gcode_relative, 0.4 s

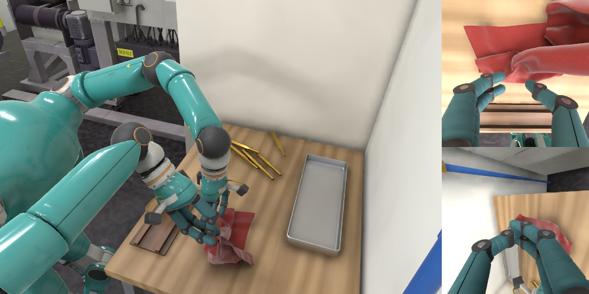R 559 -217 1060, 61 -20 -77, -73 22 -64, 0, tips 0 2 142, 12 -1 146, -12 -4 143. L 548 -56 931, 0 0 -100, -31 -95 0, 32, tips 0 25 146, 12 -24 147, -12 -24 147. Base. Camera 606 -624 1583, -6 80 -60, 100 8 1

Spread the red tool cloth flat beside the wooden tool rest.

T2 G91 G1 X-4.5 Y-7.4 Z-10.1 A0.0 B0.0 C0.0 S31.7
